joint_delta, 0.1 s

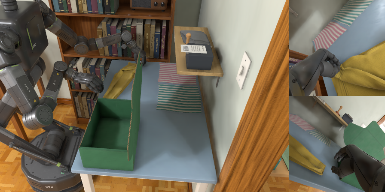R joints 27 26 -79 127 -38 -101 78, 367 -66 861, 49 -8 -87, 86 -13 50, 25, tips 15 27 124, 21 67 125, 4 67 125, -12 68 122, -28 69 109. L joints 34 17 2 69 28 -72 -26, 585 326 784, -5 1 -100, -96 29 5, 0, tips 15 -44 122, 21 -56 125, 4 -53 124, -13 -51 122, -28 -52 109. Torso joints 310. Base. Camera 605 -1078 1623, 1 78 -62, 100 0 1

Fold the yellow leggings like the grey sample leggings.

R500500500500500500500501t500500500i500499500m500500500r500499500l500500500 L496501501508501499501500t501493497i500506497m500501499r500500500l500500500 B500500500
